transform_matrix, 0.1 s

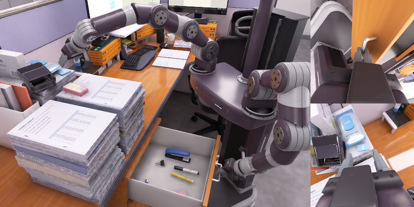R 672 -317 597, 35 -62 -70, -87 -49 0, 62. L 151 164 125, 20 -58 -79, 59 -58 57, 10. Camera 721 677 1008, -34 -75 -57, -91 42 0
right matrix: 0.346 -0.869 0.353 0.672 -0.610 -0.494 -0.619 -0.317 0.713 -0.001 -0.701 0.597; gripper: 0.062
left matrix: 0.785 0.587 0.199 0.151 0.578 -0.577 -0.577 0.164 -0.223 0.568 -0.792 0.125; gripper: 0.010

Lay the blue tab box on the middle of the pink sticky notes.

right matrix: 0.347 -0.869 0.352 0.677 -0.610 -0.494 -0.619 -0.327 0.713 0.000 -0.702 0.586
left matrix: 0.788 0.585 0.192 0.148 0.572 -0.580 -0.580 0.161 -0.228 0.567 -0.792 0.127; gripper: 0.000
